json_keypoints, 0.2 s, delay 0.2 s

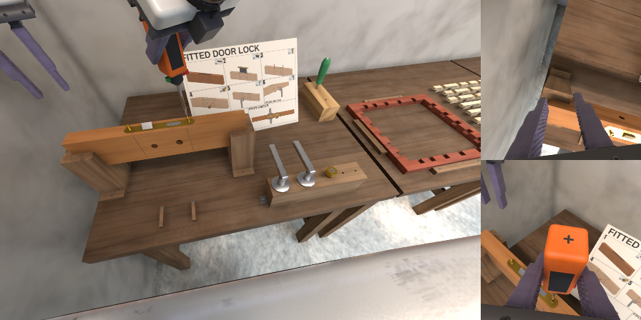R 525 63 372, 61 46 -64, 60 -80 0, 42. L 571 337 298, 0 0 -100, 46 -89 0, 38. Base. Head -10 53. Camera 143 -12 519, 59 -10 -80, -17 -99 0
{"right": {"points": [451.2, 8.1, 449.1, 506.3, 87.9, 371.9, 543.4, 38.6, 372.2]}, "left": {"points": [570.7, 337.2, 417.6, 584.3, 311.0, 297.7, 557.4, 362.8, 297.6]}, "base": [0.0, 0.0, 0.000], "head": [-0.168, 0.928]}

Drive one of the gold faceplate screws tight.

{"right": {"points": [450.7, 6.1, 435.2, 508.7, 82.1, 358.1, 539.9, 40.6, 358.3]}, "left": {"points": [570.3, 336.9, 418.0, 584.0, 310.7, 298.1, 557.0, 362.6, 298.0]}}
